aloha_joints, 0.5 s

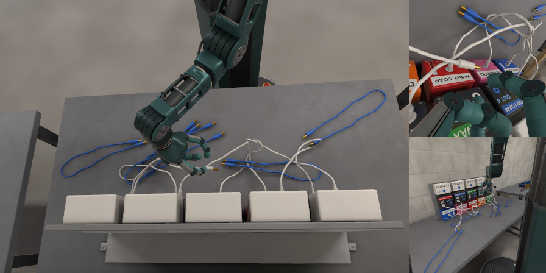R joints 71 28 71 1 -95 -118, 301 -380 970, 48 41 -77, 50 60 63, 34, tips 0 29 107, 20 12 152, -20 12 152. Torso joints 835. Base. Camera 533 -398 1799, -33 8 -94, 51 85 -11
[1.246, 0.493, 1.241, 0.022, -1.655, -2.054, 0.23, 0.000, 0.029, 0.107, 0.020, 0.012, 0.152, -0.020, 0.012, 0.152, 0.835, 0.000, 0.000, 0.000]

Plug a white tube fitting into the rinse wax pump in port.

[1.343, 0.430, 1.161, 0.209, -1.425, -2.181, 0.23, 0.000, 0.029, 0.107, 0.020, 0.012, 0.152, -0.020, 0.012, 0.152, 0.835, 0.000, 0.000, 0.000]
